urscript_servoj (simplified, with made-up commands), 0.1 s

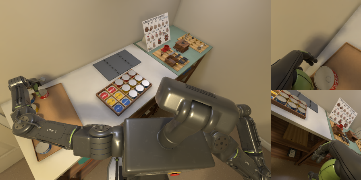R joints -48 49 64 134 88 -73 -16, 276 -398 145, 7 5 -100, 92 38 8, 28, tips 15 25 124, 24 68 125, 6 69 125, -10 40 66, -22 39 59. L joints 46 72 -41 48 83 -50 -10, 473 703 69, -2 0 -100, -93 -37 2, 82, tips 15 2 124, 24 -95 125, 7 -95 125, -10 -40 66, -21 -39 59. Torso joints 459. Base. Camera -90 165 851, 59 -14 -80, -7 -99 12
right: servoj([-0.8424, 0.8476, 1.1165, 2.3367, 1.5291, -1.2739, -0.2709])
right: rq_move(180)
right: set_thumb([0.015, 0.025, 0.124])
right: set_index([0.024, 0.068, 0.125])
right: set_middle([0.006, 0.069, 0.125])
right: set_ring([-0.010, 0.040, 0.066])
right: set_little([-0.022, 0.039, 0.059])
left: servoj([0.7959, 1.2626, -0.7239, 0.8364, 1.4445, -0.8740, -0.1673])
left: rq_move(36)
left: set_thumb([0.015, 0.002, 0.124])
left: set_index([0.024, -0.095, 0.125])
left: set_middle([0.007, -0.095, 0.125])
left: set_ring([-0.010, -0.040, 0.066])
left: set_little([-0.021, -0.039, 0.059])
set_torso([0.459])
set_base([0.000, 0.000, 0.0000])

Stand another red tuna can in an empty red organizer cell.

right: rq_move(179)
right: set_index([0.024, 0.069, 0.125])
right: set_ring([-0.010, 0.040, 0.065])
left: servoj([0.7519, 1.2541, -0.7238, 0.8398, 1.4564, -0.8328, -0.1617])
left: rq_move(62)
left: set_thumb([0.015, -0.003, 0.124])
left: set_index([0.024, -0.090, 0.125])
left: set_middle([0.007, -0.090, 0.125])
left: set_little([-0.022, -0.039, 0.059])
set_base([0.000, 0.000, 0.0002])
